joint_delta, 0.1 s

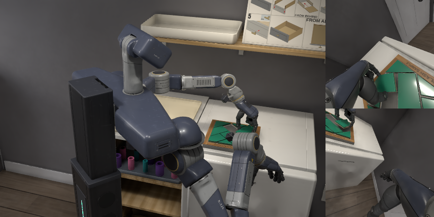R joints 78 54 -64 133 52 -101 30, 382 -271 947, 0 0 -100, 100 0 0, 96, tips 15 -12 123, 21 106 124, 4 106 125, -13 107 122, -28 104 102. L joints 24 85 -84 55 102 -60 -35, 639 69 910, 0 0 -100, -49 87 0, 32, tips 14 -14 124, 14 -76 125, 6 -45 63, -10 -42 56, -22 -42 51. Torso joints 515. Base. Camera -509 -1020 1808, 48 75 -46, 84 -54 1

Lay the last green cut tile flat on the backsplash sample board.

Rt500500500 L457486529428527455382485t501483498i503516498m500500500r500500500l500500500 B500500500
